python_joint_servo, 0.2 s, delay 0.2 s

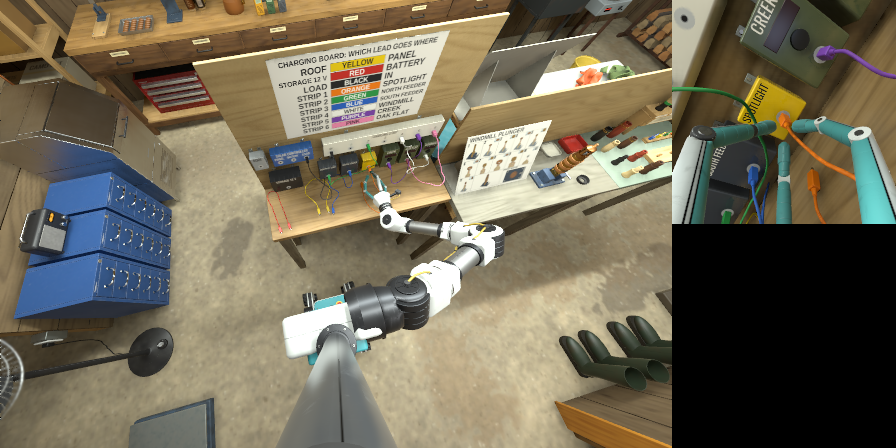R joints 50 71 -99 104 -53 -51 -45, 636 -352 82, 98 -1 -18, -18 1 -98, 23, tips 0 -17 200, 15 9 200, -15 9 199. Torso joints 428. Base. Camera 38 -25 1048, 37 -8 -93, -24 -97 -1
arm.servo_j([0.872, 1.242, -1.719, 1.819, -0.932, -0.882, -0.789])
arm.gripper.move(0.023)
arm.move_thumb(0.000, -0.017, 0.200)
arm.move_index(0.015, 0.009, 0.200)
arm.move_middle(-0.015, 0.009, 0.199)
torso.move(0.428)
base.move(0.000, 0.000, 0.000)

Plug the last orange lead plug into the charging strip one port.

arm.servo_j([0.951, 1.198, -1.749, 2.150, -0.332, -1.146, -1.227])
arm.gripper.move(0.020)
arm.move_index(0.015, 0.008, 0.200)
arm.move_middle(-0.014, 0.008, 0.200)
